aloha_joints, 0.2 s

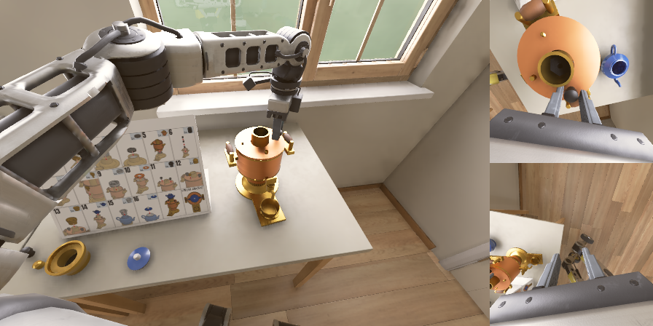R joints 0 125 17 119 -52 86 80, 319 -320 364, 0 0 -100, -73 -68 0, 42. L joints 97 1 -100 51 -79 87 129, 549 4 215, 0 0 -100, 99 -17 0, 30. Torso joints 400. Base. Head 11 46. Camera 119 15 524, 68 13 -72, 19 -98 0
[1.689, 0.022, -1.741, 0.898, -1.376, 1.513, 2.259, 0.27, 0.002, 2.177, 0.295, 2.072, -0.901, 1.508, 1.397, 0.38, 0.400, 0.000, 0.000, 0.000, 0.190, 0.806]

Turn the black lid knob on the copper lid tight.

[1.693, 0.021, -1.751, 0.897, -1.366, 1.508, 2.520, 0.27, 0.001, 2.177, 0.295, 2.072, -0.901, 1.508, 1.397, 0.38, 0.400, 0.000, 0.000, 0.000, 0.190, 0.806]
